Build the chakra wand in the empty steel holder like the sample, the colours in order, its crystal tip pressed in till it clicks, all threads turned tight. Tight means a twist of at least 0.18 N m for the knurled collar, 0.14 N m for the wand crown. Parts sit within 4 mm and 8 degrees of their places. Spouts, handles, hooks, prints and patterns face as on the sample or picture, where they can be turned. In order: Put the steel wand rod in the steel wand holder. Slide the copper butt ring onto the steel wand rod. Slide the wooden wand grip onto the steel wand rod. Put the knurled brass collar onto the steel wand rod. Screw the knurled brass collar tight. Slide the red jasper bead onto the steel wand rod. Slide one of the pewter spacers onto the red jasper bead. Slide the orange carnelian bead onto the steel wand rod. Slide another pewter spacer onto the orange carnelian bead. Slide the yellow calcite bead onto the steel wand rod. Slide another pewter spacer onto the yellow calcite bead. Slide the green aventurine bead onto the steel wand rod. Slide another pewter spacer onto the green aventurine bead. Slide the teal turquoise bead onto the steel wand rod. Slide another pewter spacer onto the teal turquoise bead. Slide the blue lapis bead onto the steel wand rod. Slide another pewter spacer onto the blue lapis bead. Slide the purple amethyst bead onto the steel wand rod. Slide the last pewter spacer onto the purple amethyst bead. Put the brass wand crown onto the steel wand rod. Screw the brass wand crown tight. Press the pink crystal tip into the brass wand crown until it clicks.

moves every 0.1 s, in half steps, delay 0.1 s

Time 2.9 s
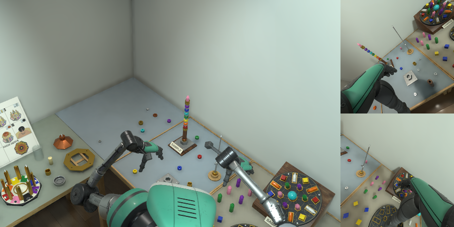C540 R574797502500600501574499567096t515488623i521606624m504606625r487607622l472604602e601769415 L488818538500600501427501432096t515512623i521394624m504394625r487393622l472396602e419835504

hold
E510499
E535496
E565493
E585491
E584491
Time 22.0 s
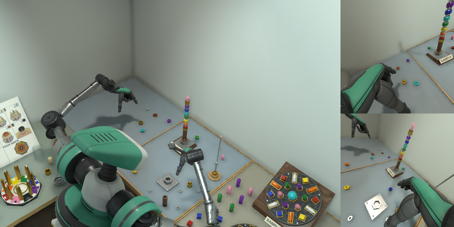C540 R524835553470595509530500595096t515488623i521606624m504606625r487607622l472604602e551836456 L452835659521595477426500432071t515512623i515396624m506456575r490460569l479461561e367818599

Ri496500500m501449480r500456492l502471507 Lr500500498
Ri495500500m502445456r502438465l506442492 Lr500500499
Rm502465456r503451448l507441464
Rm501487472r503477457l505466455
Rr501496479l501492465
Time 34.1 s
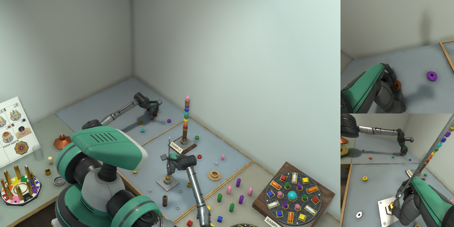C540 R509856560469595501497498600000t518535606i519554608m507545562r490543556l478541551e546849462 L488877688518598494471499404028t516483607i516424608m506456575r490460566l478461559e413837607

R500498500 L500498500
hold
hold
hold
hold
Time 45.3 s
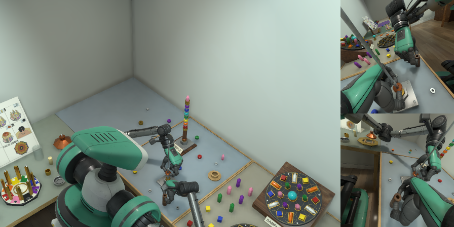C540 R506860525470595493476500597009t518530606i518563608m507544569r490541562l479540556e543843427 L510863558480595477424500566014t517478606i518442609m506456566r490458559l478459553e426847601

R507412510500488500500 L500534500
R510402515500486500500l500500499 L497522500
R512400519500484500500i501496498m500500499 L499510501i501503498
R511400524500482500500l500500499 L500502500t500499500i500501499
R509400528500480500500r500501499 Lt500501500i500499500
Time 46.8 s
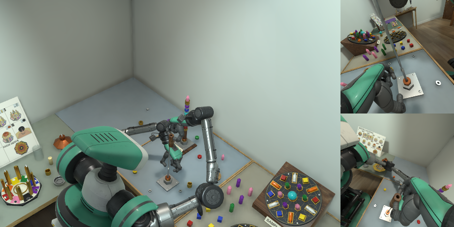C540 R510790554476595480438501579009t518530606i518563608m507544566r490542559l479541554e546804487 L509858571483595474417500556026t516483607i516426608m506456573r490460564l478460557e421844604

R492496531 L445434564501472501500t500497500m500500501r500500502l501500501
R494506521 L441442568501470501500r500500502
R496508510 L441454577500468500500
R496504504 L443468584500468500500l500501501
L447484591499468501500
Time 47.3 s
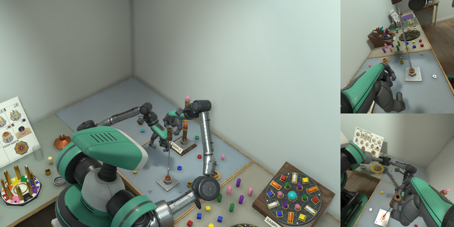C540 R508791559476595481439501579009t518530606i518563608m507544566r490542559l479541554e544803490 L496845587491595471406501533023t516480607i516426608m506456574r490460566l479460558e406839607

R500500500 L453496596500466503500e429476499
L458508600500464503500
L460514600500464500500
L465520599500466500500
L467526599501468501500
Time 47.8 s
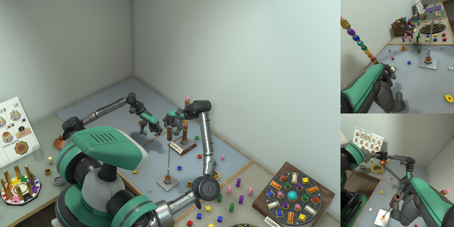C540 R508791559476595481439500579009t518530606i518563608m507544566r490542559l479541554e544803490 L483846615501595469400500499023t516480607i516426608m506456574r490460566l479461559e386833606

L470530598501468501500
L470532598501468501500
L470532598501470501500
L472532597501474499500
L472534597501476499500e501498501
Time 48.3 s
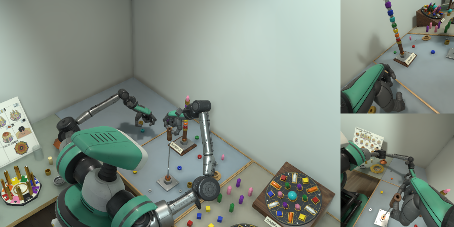C540 R508791559476595481439500579009t518530606i518563608m507544566r490542559l479541554e544803490 L476854641509595470404500473023t516480607i516426608m506456574r490460566l479461559e382832605

L470534596501478501500
L469534597501484501500
L470538590
L475540570503496500500
L484540546
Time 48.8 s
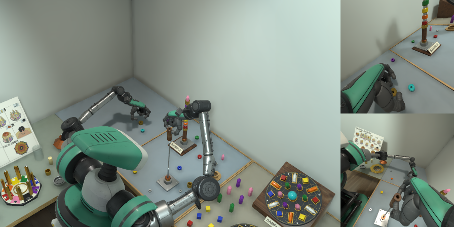C540 R508791559476595481439500579009t518530606i518563608m507544566r490542559l479541554e544803490 L468863663512595471408500462023t516480607i516426608m506456574r490460566l479461559e387834606

L491536524
L496532510
L497522503500500500500
L499512501
hold
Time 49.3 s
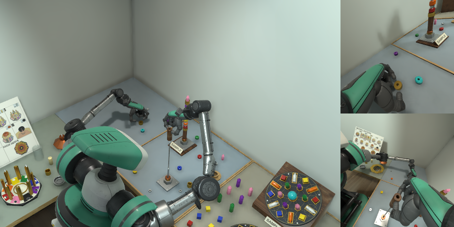C540 R508791559476595481439500579009t518530606i518563608m507544566r490542559l479541554e544803491 L466871668512595471408500461023t516480607i516426608m506456574r490460566l479461559e391836606

L501500499
hold
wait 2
R500502500 L500500500
R503504500 L503504500
R503506500 L506508500
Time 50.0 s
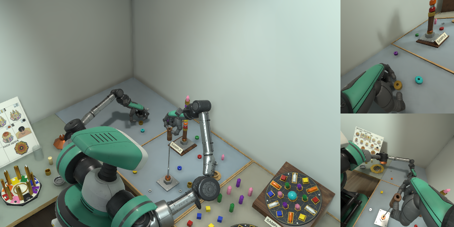C540 R508791559476595481439500579009t518530606i518563608m507544566r490542559l479541554e544803491 L466871668512595471408500461023t516480607i516426608m506456574r490460566l479461559e391836606

R503508500 L506510500
R500510500 L504510501500502500500
R499510499 L504510501
R499510499 L504508501t500499499i500501499
R501510499 L503508500t501497499i501504499m500500498r500500498l500500499
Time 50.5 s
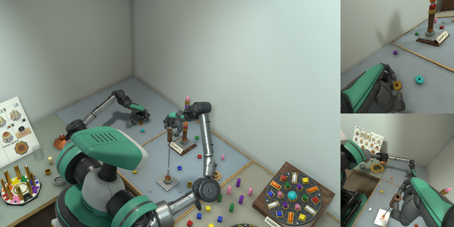C540 R509794559476595481439500579009t518530606i518563608m507544566r490542559l479541554e545805490 L468874669512595471408500462023t516479607i516426608m506456574r490460566l479461559e393837606

R501508499 L501510499t500498500i500503500m500500501r499500500l500500501
L501510499i500501500m499500500l501500500
R499500499 L500508500t500497500i500502500m500500498r500499498l501500498
Lt500501500i500501500m501500500r500500501l501500500
Lt500499499i500503499m501500499r500500499l500500499
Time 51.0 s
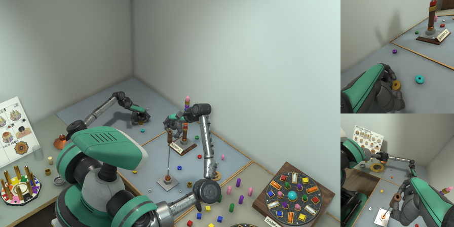C540 R509795559476595481439500579009t518530606i518563608m507544566r490542559l479541554e545806489 L468877669512595471408500462018t516476606i517429607m506456573r490460565l479461558e393838606

Lt500501500i500499500m500500502r500500502l500500502
Li500499500l500500501
R500504500 Lt501496501i500504501
R500514500
R500530500 Lt501496500
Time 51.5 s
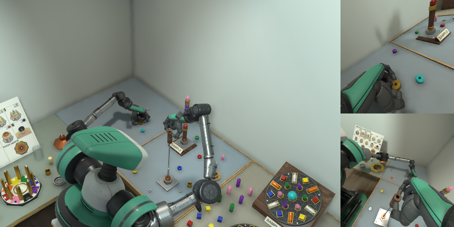C540 R509796559476595481439500579009t518530606i518563608m507544566r490542559l479541554e546807489 L468877669512595471408500462014t517474607i517433608m506457574r490460566l479461560e393838606

R500544500 Lt501497500i501505500
R499558499 Lt500499500i500501500
R499570499e513542474 Lt500500499i501503498m500500499r500500499l500500499
R500578500 Lt499499498m500500497r500500497l500500497
R500578500 Lt500498498i501505498
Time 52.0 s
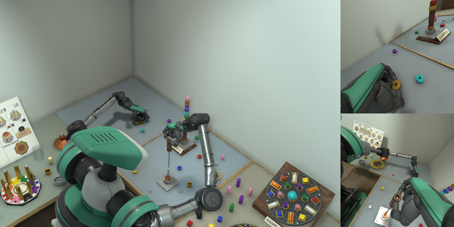C540 R509812559476595481439500579009t518530606i518563608m507544566r490542559l479541554e548817484 L468877669512595471408500462012t517473606i518435607m506456573r490460565l479461559e393838606

R500578500 Lt500497499i500504499m500500497r500500497
R499578499 Lm500500497r500500497l501499498
R499578499 L501496499m500500497l501499498
R500578500 L501494499m500500497r500499497l501499498
R500578500e501536476 L501486496500502500500
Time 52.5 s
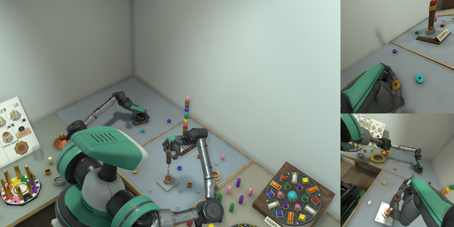C540 R509833559476595481439500579009t518530606i518563608m507544566r490542559l479541554e549829479 L468876669512595471408500462011t517472606i517435608m506456569r490460561l479460555e393838606

R500578500e501534473 L503474489500504500500m500499498l500499498
R499572499 L511456471500506500500
R499566499 L520440453500512500500
R499552499 L526428434500516500500
R500540500 L530426424500520500500
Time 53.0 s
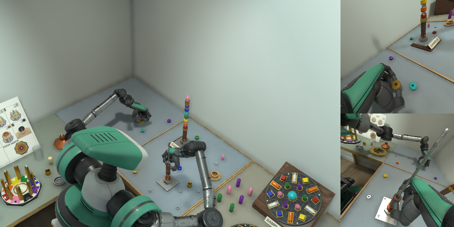C540 R509851559476595481439501579009t518530606i518563608m507544566r490542559l479541554e549837474 L472865659509595471405500469011t517472606i517435608m506455567r490459559l479459553e390836606

R500526500 L532428420500522500500e494482503
R500514500 L533430418499524499500
R500506500t499501500i500498499 L533432416499526499500
Rt500501500i500499500 L534436414499528501500
Rt500499500i500501500 L536434416499530501500
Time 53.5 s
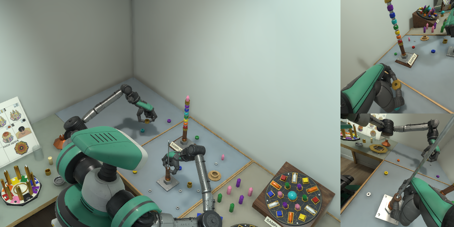C540 R509855559476595481439500579009t517530607i518563608m507544566r490542559l479541554e548839473 L481847638503595470400500491011t517472606i517435608m506455567r490459559l479459553e392832608

Rt500498500i500502500 L536436416499530499500
R503500500t500499500i500501500 L534436414499530499500
R507500504501502501500t500499500i500501500 L533436413500532500500
R519498509501504501500t499493500i499507500m500500502r500500501l500500501 L531434411500532500500e554482507
R533496512500506500500t499491500i499510500m500500504r500498503l500500502 L531436411497532500500e555478506
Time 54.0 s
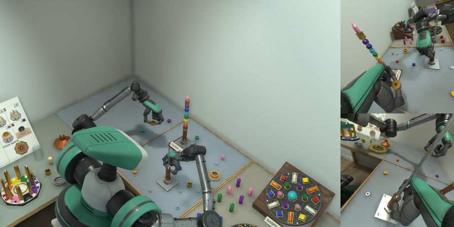C540 R511855560475595482440500580013t517527607i518566608m507544567r490542559l478541554e548839473 L489830615494595470402500519011t517472606i517435608m506455567r490459559l479459553e404830610

R553492506501512499500t499493500m500500506r500498504l500500503 L531436411497530500500
R572488494501518499500l500500502 L531438411500530500500
R587484478500524500500m499500504r500500502l500500502 L530438410500528500500
R588480462500528500500r500500502 L527440407500528500500
R585476454500532500500e514482433 L526442406499526499500
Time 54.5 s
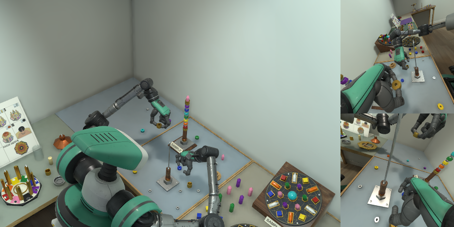C540 R529852557472595486455500589024t517520606i517574608m506544574r490540564l478540557e550837466 L497814592486595473410500544011t517472606i517435608m506455567r490459559l479459553e421824609

R581470450500534500500r500500502l500500501e512478429 L526444406499526499500
R578462450500534500500l501499502e507476435 L527446404500524500500
R577454454500534500500 L528452403500522500500
R574446463500532500500 L526462409500518500500
R571438471499530499500 L523478423497512500500
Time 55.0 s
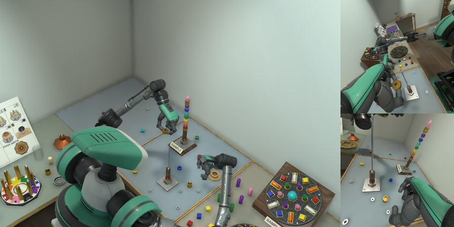C540 R550842546469595496484499599024t517520606i517574608m506544574r490540566l479540559e552831450 L504802567481595477421499562011t517472606i517435608m506455567r490459559l479459553e438816604

R566434483499528499500 L521492446497508500500
R555436491500522500500 L515502467
R545446496500516500500 L508506483500502500500
R537458496500512500500 L504506493
R525474496500508500500 L501504499
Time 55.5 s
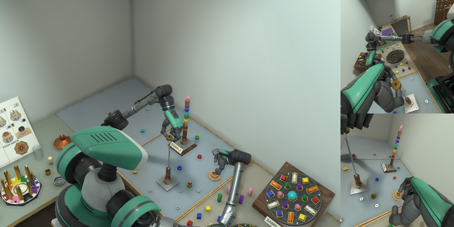C540 R564827543469595501502499600024t517520606i517574608m506544574r490540566l479540559e553824451 L508802559479595477424499565011t517472606i517435608m506455567r490459559l479459553e444815601

R516486498
R506494500
hold
hold
L500500500
L503504500
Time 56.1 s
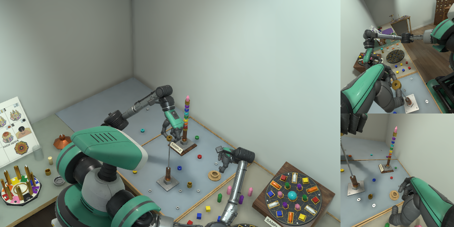C540 R566825543469595502504499600024t517520606i517574608m506544574r490540566l479540559e554823452 L508802559480595477424500565011t517472606i517435608m506455567r490459559l479459553e443816601

L503506500
L501508499
L499508499
L499508499
L500508500
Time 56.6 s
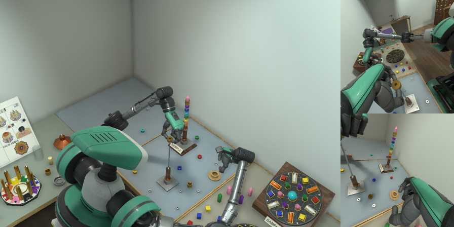C540 R566825543469595502504499600024t517520606i517574608m506544574r490540566l479540559e554823452 L508804559480595477424500565011t517472606i517435608m506455567r490459559l479459553e443817601

L500510500
hold
L499502499
hold
hold
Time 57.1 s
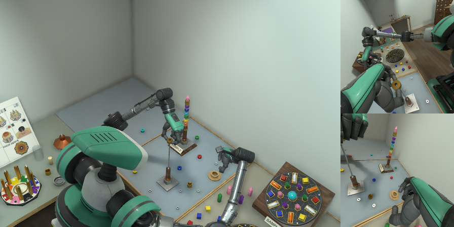C540 R566825543469595502504499600024t517520606i517574608m506544574r490540566l479540559e554823452 L508806559480595477424500565011t517472606i517435608m506455567r490459559l479459553e443818601

hold
L499510501t500497498i501506497m500500499r500499499
L499522501t500495498i501508496m500500498r500499498l500500499
L500538500m500500497
L499550499t500494498i502509496r500499498l500499498e482528508
L499562499t500496498i501507497e475536509
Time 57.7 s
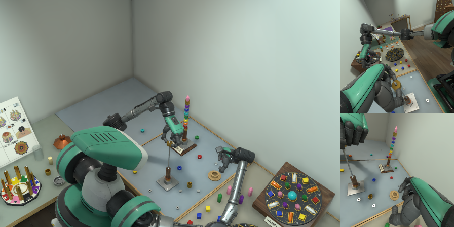C540 R566825543469595502504499600024t517520606i517574608m506544574r490540566l479540559e554823452 L509812559480595477424500565011t518472606i517435608m506455564r490458558l478459552e441821602

L499572499t500498499i501505498e475542506
L500576500m500500501r499500500l500501501e475546504
L500576500r499500501e475544504
L500576500t499498499m500500502e475542501
L499576499e476540499
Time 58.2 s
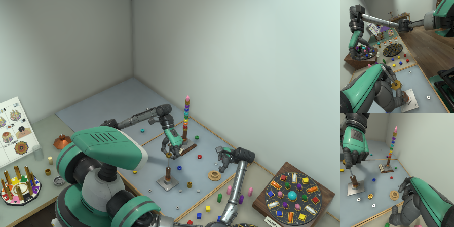C540 R566825543469595502504499600024t517520606i517574608m506544574r490540566l479540559e554823452 L509833559479595477424499565011t518472607i518435608m506455565r490458558l478459552e434834603

L499568499
L499560499
L500544500r500500501l501500501
L500534500
L500520500
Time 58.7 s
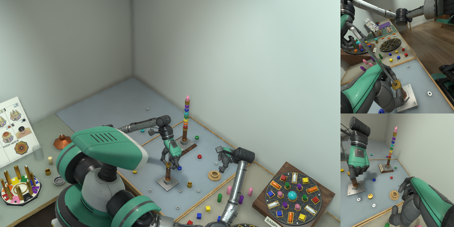C540 R566825543469595502504499600024t517520606i517574608m506544574r490540566l479540559e554823452 L508847559479595477424499565011t517472607i518435608m506455566r490458558l478459553e430840603

L499510499500502497500
L500502497500514497500
L501500499500528500500
R501500499 L501500499500548500500
L501500499500566500500
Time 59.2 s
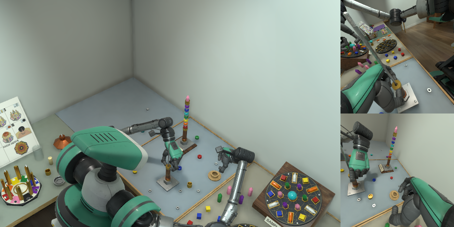C540 R566825543469595502504499600024t517520606i517574608m506544574r490540566l479540559e554823452 L509849559476595481438500579011t518472607i518435608m506455566r490458559l479459553e434841601

L501500496500580500500e569460480
L500500494500586500500e565434484
L498500496501582499500e559424484
L500500497501574499500i501504499e550430479
L500500497500558500500t500499500i500502500e538446481
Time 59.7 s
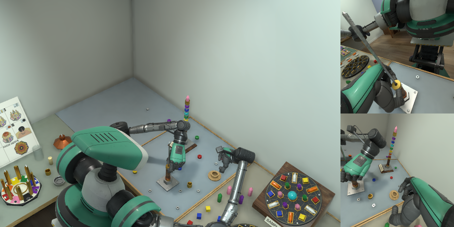C540 R566825543469595502504499600024t517520606i517574608m506544574r490540566l479540559e554823452 L508849559469595502505499600011t518472607i518435608m506455566r490458559l478459553e450826596

L500500497500538500500t500501500i500499500e524460487
L500496500500504500500t500502500e499472504
L499490501500472500500t499503500i500498499e474476522
L497492503500442500500t499503500i499497499e446490540
L497496503500418500500t499505500i499494500m500500501r500501501l500500501
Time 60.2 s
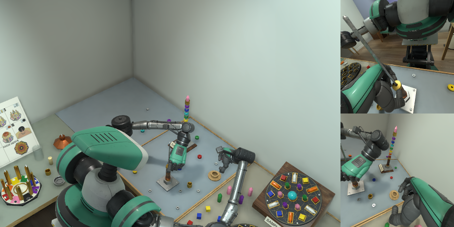C540 R566825543469595502504499600024t517520606i517574608m506544574r490540566l479540559e554823452 L508848559469595503507499600015t518475607i518434608m506455566r490458559l478459553e451819596

L497500503500400500500m500501505r500502503l500502503
L497498503500392500500t500502499m500500506r500502504
L497498503500388500500m500500506l501501503
L497498500500388500500t500499500m500500504r500501503l501501502
L497498500500390500500r500500502l501500502
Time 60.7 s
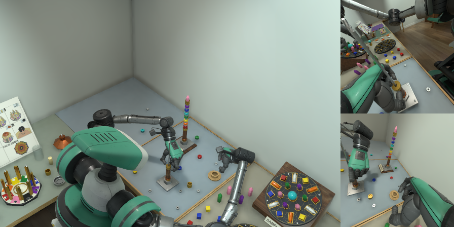C540 R566825543469595502504499600024t517520606i517574608m506544574r490540566l479540559e554823452 L509848559481595476419499558021t517478606i517428608m506456573r490460563l479461557e421820609

L496498499499394499500r500500502
L496500499499398499500r500500502l500500501e441466505
L496500499500402500500l500500501
L496498499500402503500m500500501l500500501e499460499
R500500500 L497500500500400503500
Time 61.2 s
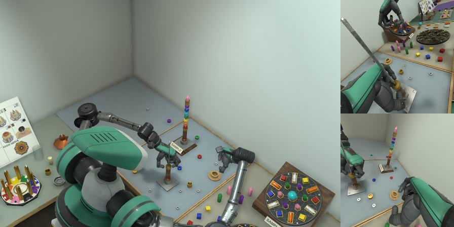C540 R566825543469595502504499600024t517520606i517574608m506544574r490540566l479540559e554823452 L508848558508595470404499472020t517478607i517428608m506456574r490460566l478461559e409812611

L499500499501400501500
L499500499501402501500e586470485
L500498500501412501500
L500500500503434500500
L500500500501460501500
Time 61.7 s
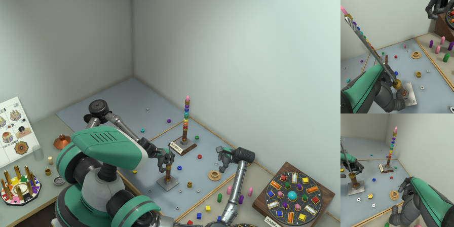C540 R566825543469595502504499600024t517520606i517574608m506544574r490540566l479540559e554823452 L509848559527595483448500415020t517478607i517428608m506456575r490460566l478461559e423806608

L500500500501482501500
hold
hold
hold
hold
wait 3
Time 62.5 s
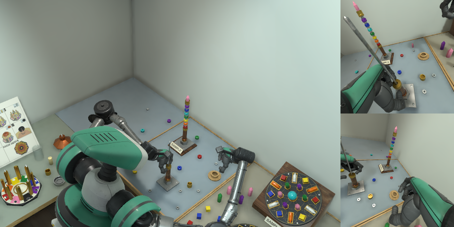C540 R566825543469595502504499600024t517520606i517574608m506544574r490540566l479540559e554823452 L509848559529595487459500409020t517478607i517428608m506456575r490460566l478461559e430805606

L503506503t500495500i500505500
L506510505
Li500505500
L501502501i500505500
L500502500499500501500t500499500i500505500
L500502500499502501500t500503500i501503500
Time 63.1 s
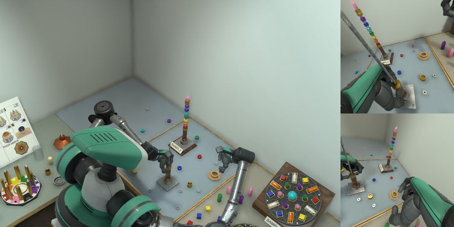C540 R566825543469595502504499600024t517520606i517574608m506544574r490540566l479540559e554823452 L510849560529595487459500409013t517473607i517434608m506456574r490460566l478461559e429806606

L500502500500514500500t500500499i500502499m499500500
L500500500500534500500t500496498i501504498m500500497r500499498l501499498e461502512
L499500501499560499500t501493497i501505497r500500497
L500500500499582499500t500494498m500500497l501499497
L500498500499594499500t500493498i501507498m500500497r500500497e414522515
